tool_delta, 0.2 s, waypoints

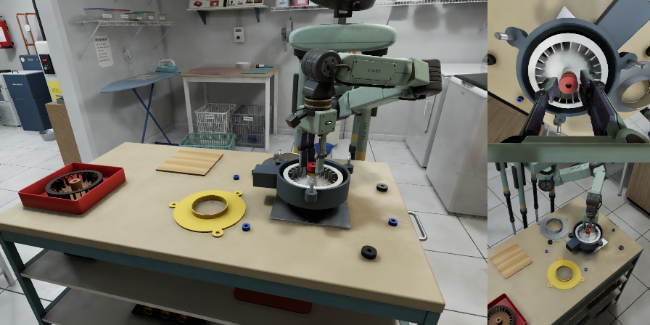R 173 328 693, 0 100 0, -45 0 89, 39. Base. Camera 456, -1 42 91, 100 3 0

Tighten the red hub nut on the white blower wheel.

R500500500500500444500
